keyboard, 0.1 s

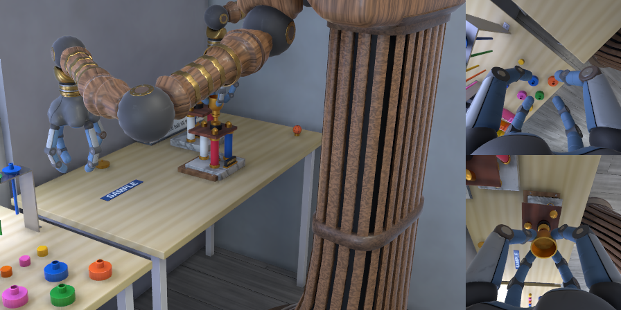R -49 610 2050, 0 100 0, 31 0 -95, 47, tips 0 -32 178, 34 0 178, 0 34 178, -33 1 178. L -391 606 1456, 0 100 0, 63 0 77, 69, tips 0 45 179, 44 0 179, 0 -44 179, -44 0 179. Base. Camera 874, 1 37 93, 100 -2 0

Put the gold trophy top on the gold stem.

R> e10 x15 thumb 0 1 0 index -1 0 -1 middle 0 -1 -1 ring 1 0 -1
